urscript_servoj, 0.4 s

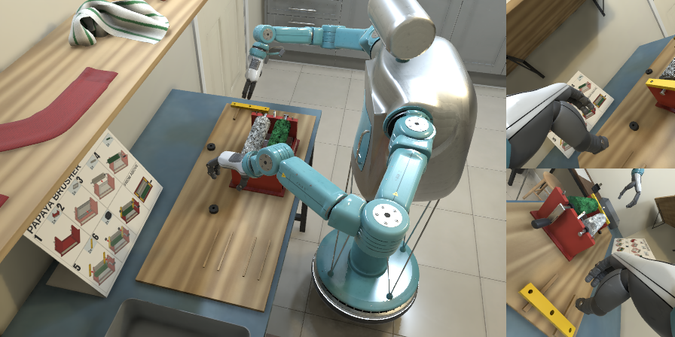R joints 56 54 -40 93 91 -72 -61, 532 -286 129, 24 -4 -97, 17 99 0, 35, tips 15 21 124, 21 71 126, 4 72 125. L joints 99 75 -86 117 72 -45 25, 530 283 242, 24 -11 -97, -88 40 -26, 59, tips 15 -10 124, 21 -83 125, 4 -84 125. Torso joints 300. Base. Camera 366 1063 1086, 8 -70 -71, -100 -10 -2
servoj([0.9716, 0.9495, -0.7031, 1.6144, 1.5857, -1.2582, -1.0619]) # right
rq_move(161) # right
set_thumb([0.015, 0.021, 0.124]) # right
set_index([0.021, 0.071, 0.126]) # right
set_middle([0.004, 0.072, 0.125]) # right
servoj([1.7216, 1.3068, -1.5086, 2.0406, 1.2642, -0.7861, 0.4418]) # left
rq_move(98) # left
set_thumb([0.015, -0.010, 0.124]) # left
set_index([0.021, -0.083, 0.125]) # left
set_middle([0.004, -0.084, 0.125]) # left
set_torso([0.300])
set_base([0.000, 0.000, 0.0000])

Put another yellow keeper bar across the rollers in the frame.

servoj([0.8709, 0.9449, -0.6930, 1.4746, 1.6078, -1.1874, -1.2541]) # right
servoj([1.7220, 1.3070, -1.5085, 2.0416, 1.2636, -0.7872, 0.4426]) # left
set_base([0.000, 0.000, 0.0001])
